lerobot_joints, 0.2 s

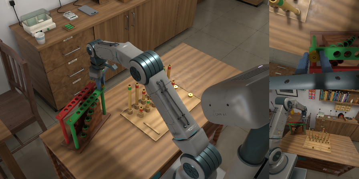R joints 3 42 -6 71 5 67 -30, 675 -72 236, 0 0 -100, -34 94 0, 26. Torso joints 596. Base. Camera -96 516 1119, 49 -53 -69, -74 -68 0
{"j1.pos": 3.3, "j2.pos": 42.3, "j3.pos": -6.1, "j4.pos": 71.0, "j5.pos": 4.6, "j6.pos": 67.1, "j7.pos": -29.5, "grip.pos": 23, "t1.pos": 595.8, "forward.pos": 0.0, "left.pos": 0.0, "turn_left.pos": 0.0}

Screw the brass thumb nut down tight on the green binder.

{"j1.pos": -1.3, "j2.pos": 42.9, "j3.pos": -14.0, "j4.pos": 71.2, "j5.pos": 10.1, "j6.pos": 67.6, "j7.pos": -2.9, "grip.pos": 0, "t1.pos": 596.4, "forward.pos": 0.0, "left.pos": 0.0, "turn_left.pos": 0.0}
